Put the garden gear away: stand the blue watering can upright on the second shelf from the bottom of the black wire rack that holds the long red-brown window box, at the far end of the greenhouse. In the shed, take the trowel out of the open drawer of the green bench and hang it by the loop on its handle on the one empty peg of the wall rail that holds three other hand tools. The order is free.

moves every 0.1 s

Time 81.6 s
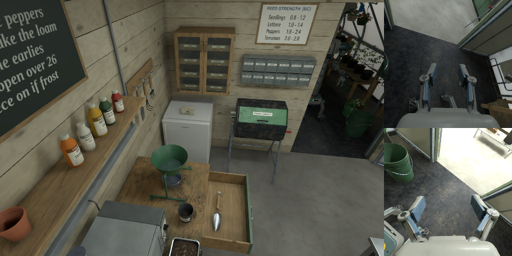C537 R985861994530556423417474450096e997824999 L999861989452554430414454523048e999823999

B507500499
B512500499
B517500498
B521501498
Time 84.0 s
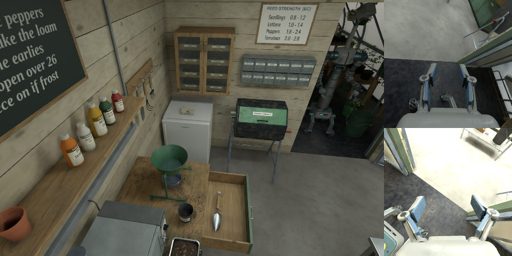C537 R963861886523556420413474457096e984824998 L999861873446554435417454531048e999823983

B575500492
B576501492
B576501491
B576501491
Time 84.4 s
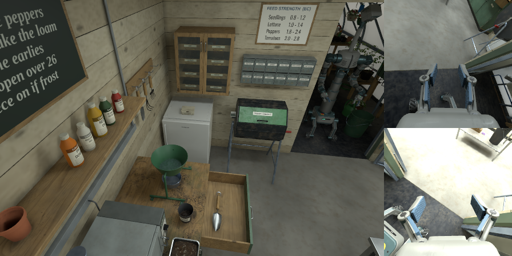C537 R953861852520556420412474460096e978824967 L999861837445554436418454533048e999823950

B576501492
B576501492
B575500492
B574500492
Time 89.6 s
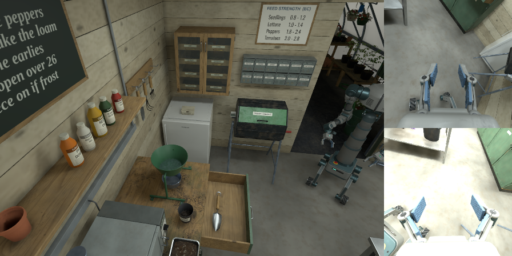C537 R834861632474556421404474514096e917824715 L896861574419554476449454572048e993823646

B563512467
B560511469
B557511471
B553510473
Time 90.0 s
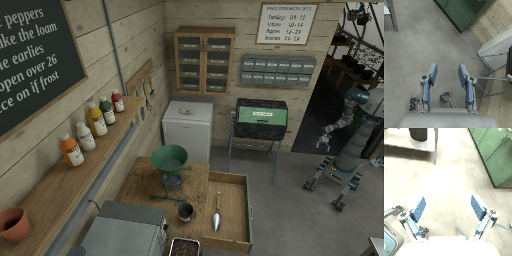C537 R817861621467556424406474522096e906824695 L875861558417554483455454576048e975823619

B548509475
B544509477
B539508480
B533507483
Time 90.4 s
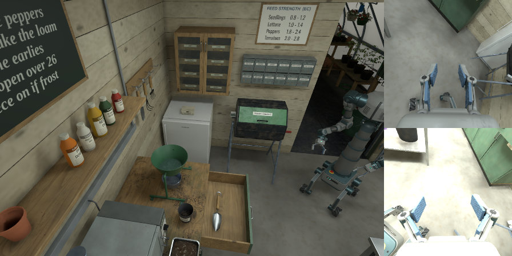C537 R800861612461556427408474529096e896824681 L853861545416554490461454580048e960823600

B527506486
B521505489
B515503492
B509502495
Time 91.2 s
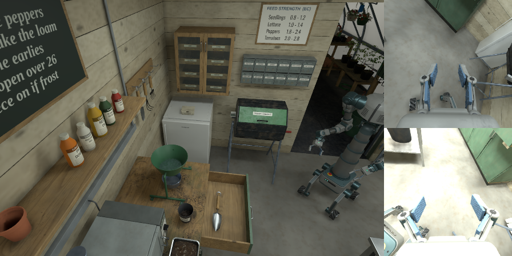C537 R793860609458556428409474533096e891824673 L842861539416554493464455582048e951823590

R496494496500497500500 L498502498491499502500
R495490495500496499500 L498504497487498503500
R495488493500495499500 L497505496484498504500
R494485492500494499500 L496504497482498505500
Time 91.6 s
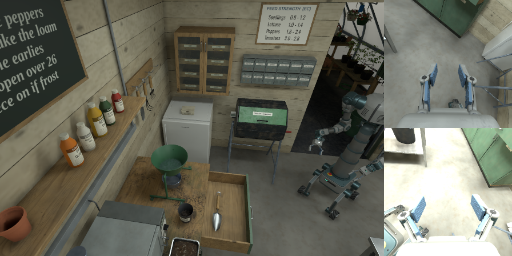C537 R791857606463556426407475528096e886825673 L841863538414548482464469588048e952822592

R492483490499493499500 L496502499482499505500
R491482490500493499500 L495499502483501505500
R491482491501493499500 L494496505483503506500
R491480493501494498500 L493493509483505507500
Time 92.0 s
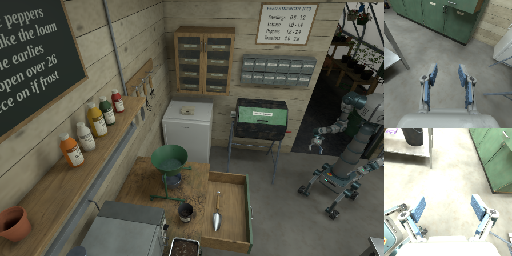C537 R787850602472557423404477518096e876827673 L838863538411535472466490594048e956822587

R491480493501494497500 L492491512484506507500
R492479494 L491490514485507506500
R493479494501499499500 L490488516486509506500
R494479492500501500500 L489486517486511506500
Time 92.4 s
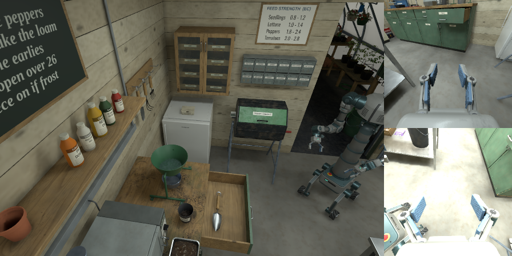C537 R783841599477559423403480513096e867828671 L834859544405520475476510597048e959822575

R495479490499502502500 L488485517487512506500
R495479489499503504500 L485485516488513504500
R495480489500503504500 L483484514489514501500
R495480489501503505500 L481484509491515498500
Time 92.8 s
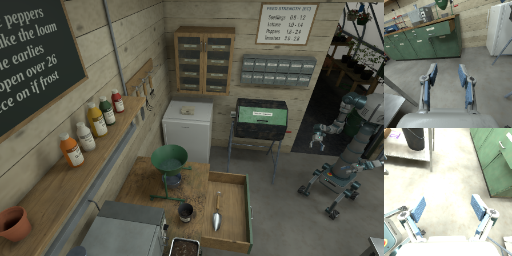C537 R780833594472558423404476517096e865828666 L827853550401512490494527596048e957822560

R495480490502503505500 L480485504492516495500
R494480491503502505500 L482486498494516492500
R494480491504502505500 L484486494496515490500e482491457
R494479492504503505500 L488486491497514488500e482489459
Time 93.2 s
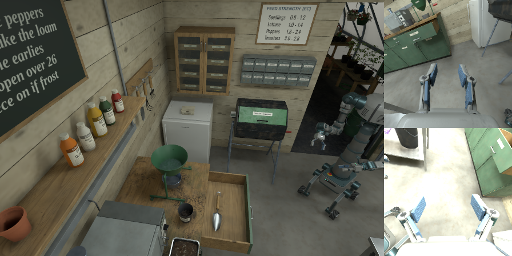C537 R777825590465559427407468519096e862828660 L819847550403522511518535592048e950820542

R494478493504503505500 L492486489498513487500e482485457
R493478494504502505500 L496485486499512486500e483480455
R493478495504503506500 L500483484500511485500e484476455
R494478497504503505500 L504480483501510485500
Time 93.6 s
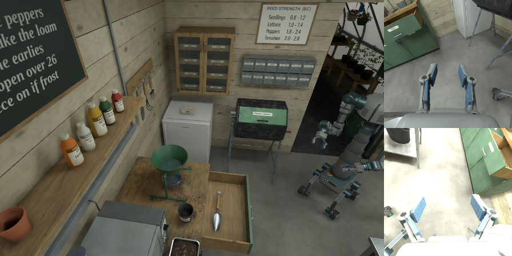C537 R774816587457560432411459520096e857827655 L817841544413542527542530586048e944812524

R494478498504503505500 L507476482501510484504
R494479498504504505500 L511472481501510484500
R494480498504504504500e486496491 L515468480502510484505
R495482499503503503500e486497493 L519464480503509484500
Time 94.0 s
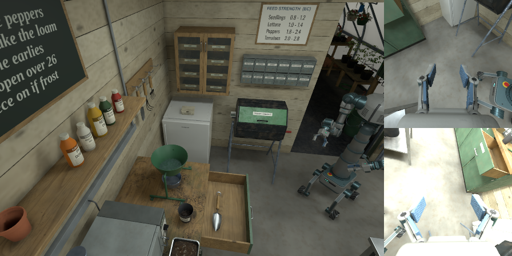C537 R771807585449561439415452522096e851825650 L822830535430559540559516579056e940799508

R496486500502502503500 L520462480503508485500
R498489500502501503500 L517468484503506488500
R498492500 L512476489502505491500
R499495501 L506487495501503495500
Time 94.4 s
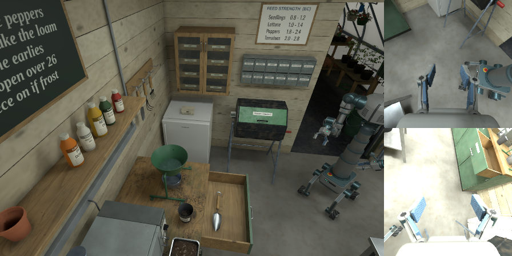C537 R770802584446561442418448522096e848824648 L829817528447569549568502573056e938788499

R500498502500500500500
hold
L500498502
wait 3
L500499502
hold
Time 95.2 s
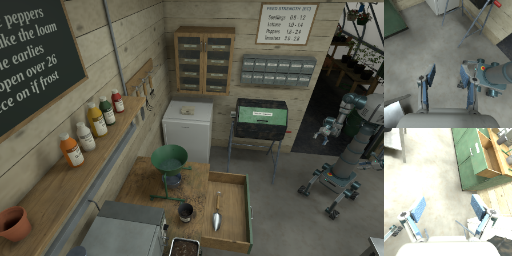C537 R770802584446561442418448522096e848824648 L830816528448570549569500572056e937788499

hold
L500499501
hold
B502501498
B508502495
B516504489
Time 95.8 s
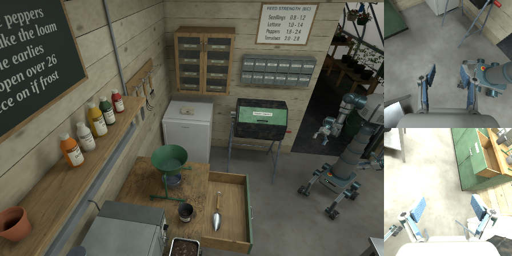C537 R770802585446561442418448523096e847824647 L829816528448570550569500572056e936788498

B524506483
B531508478
B539509473
B545510468
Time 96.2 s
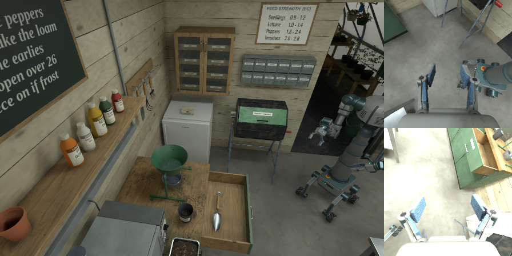C537 R757802583442561446419448528096e839824641 L813816522452570553574500567056e918788486

B551512464
B557513460
B562513457
B564514455
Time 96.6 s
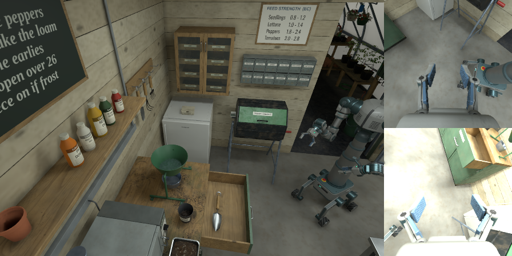C537 R736802583436561453423448537096e824824631 L784817516458570558581500558056e884788468

B567514453
L501498503500500500500 B569514452
B569515451
B568515452
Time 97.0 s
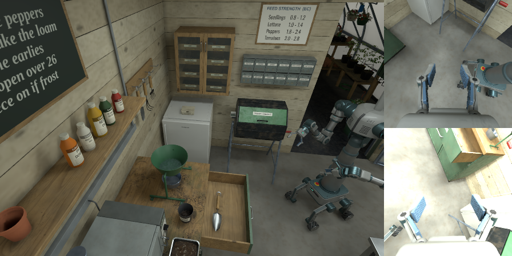C537 R710802587430561463429448548096e804824621 L747817513467570564589500546056e840788451

B567515453
B565514455
B561513457
B556512460
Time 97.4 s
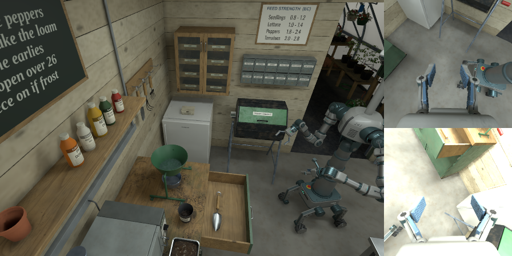C537 R685802593425561473437448557096e784824615 L713817515477570568594500533056e796788441

B551512463
B545511468
B539509473
B532507478
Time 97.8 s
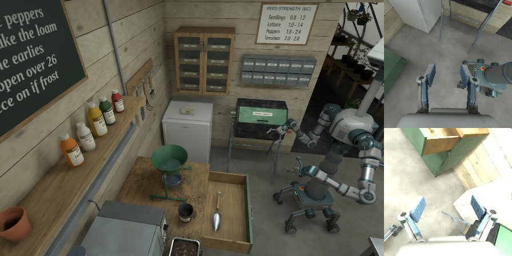C537 R669802600423561480443448563096e769824612 L688817520483570570597500523056e763788438

B524506483
B515504489
B507502494
B503502498
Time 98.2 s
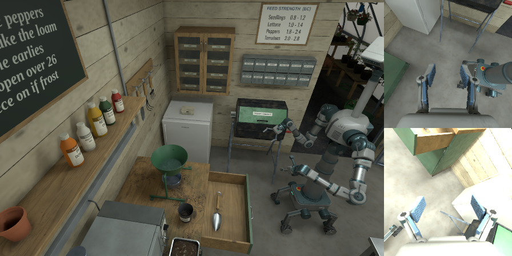C537 R663802603422561483445448565096e764824611 L679817523486570570598500520056e751788438

B504505498
B509511496
B514516493
B519522491
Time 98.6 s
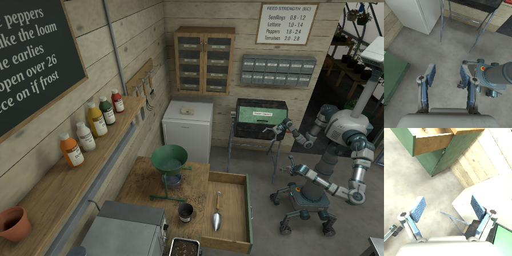C537 R660802602422560484446448566096e761824607 L676816521486570570598500519056e746788434

B523526489
B527530487
B531534485
R500499499 B534538484
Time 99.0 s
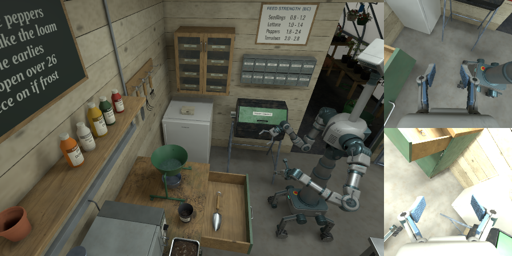C537 R650802594421560487449448568096e750824596 L662816513489570571599500515056e730788423

B537541482
B540544481
B543547480
B545549479
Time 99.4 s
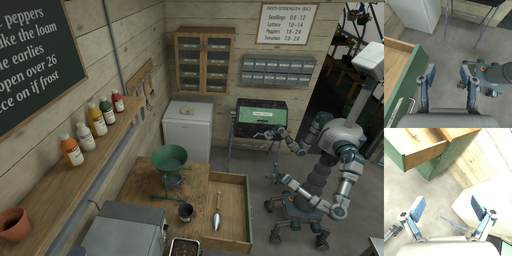C537 R634802584421561492453448571096e734824580 L642816502493570571600500509056e704788409

B547551478
B548553477
B549553477
B549553477
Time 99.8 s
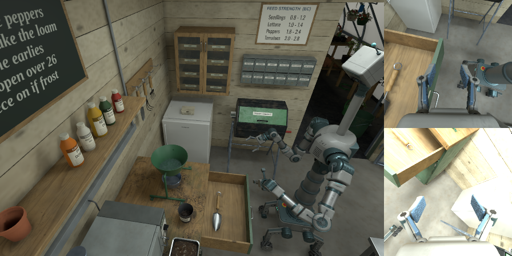C537 R614802573421561497457448574096e714824562 L616817490498570572600500502056e672788394

B549554477
B549553477
B548552477
B546550478
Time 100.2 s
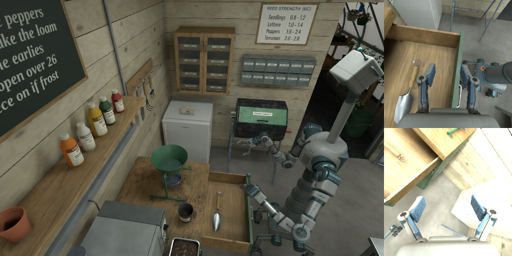C537 R593802563421561503463448577096e692824546 L589817481503569572600500495056e638788381

B544548479
B542546480
B539544481
B536540483
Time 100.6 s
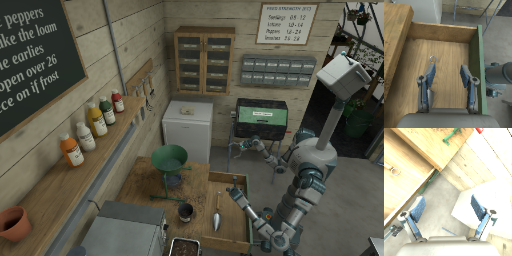C537 R576802557421561507467448579096e672824533 L568817475507570572599500490056e608788371

B533536485
B529532486
B525528487
B521524490
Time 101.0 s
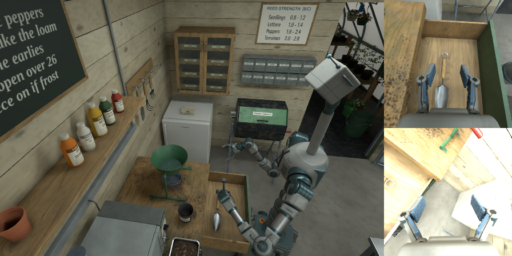C537 R560802551421561511471448580096e658824524 L548817470511569571599500485056e586788366

B517519492
B513514494
B508509496
hold
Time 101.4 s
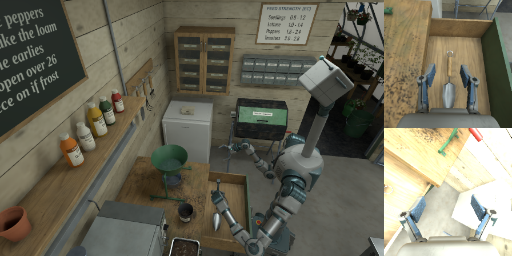C537 R554802550422561513472448581096e651824521 L540817468512569571599500483056e577788363

hold
hold
hold
hold
